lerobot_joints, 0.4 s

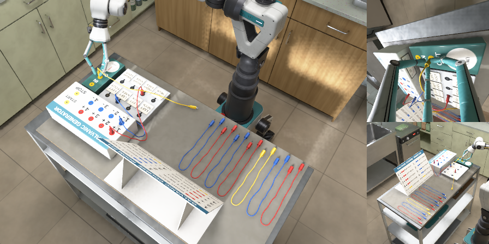R joints 102 84 -91 116 89 -64 -113, 609 -416 86, 46 22 -86, -77 59 -25, 14, tips 0 -13 198, 13 7 197, -11 6 199. Torso joints 274. Base. Camera 1078 501 1157, -41 -36 -84, -67 74 1
{"j1.pos": 102.0, "j2.pos": 84.0, "j3.pos": -91.2, "j4.pos": 116.4, "j5.pos": 88.8, "j6.pos": -63.7, "j7.pos": -112.8, "grip.pos": 8, "thumb_x.pos": 0.0, "thumb_y.pos": -12.7, "thumb_z.pos": 198.2, "index_x.pos": 13.3, "index_y.pos": 7.1, "index_z.pos": 197.2, "middle_x.pos": -11.2, "middle_y.pos": 5.9, "middle_z.pos": 199.1, "t1.pos": 273.7, "forward.pos": 0.0, "left.pos": 0.0, "turn_left.pos": 0.0}

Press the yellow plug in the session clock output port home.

{"j1.pos": 106.6, "j2.pos": 68.9, "j3.pos": -90.1, "j4.pos": 103.3, "j5.pos": 94.1, "j6.pos": -88.8, "j7.pos": -111.4, "grip.pos": 11, "thumb_x.pos": 0.0, "thumb_y.pos": -15.9, "thumb_z.pos": 199.2, "index_x.pos": 13.9, "index_y.pos": 7.6, "index_z.pos": 198.7, "middle_x.pos": -13.7, "middle_y.pos": 7.3, "middle_z.pos": 198.6, "t1.pos": 273.9, "forward.pos": 0.0, "left.pos": -0.1, "turn_left.pos": 0.0}
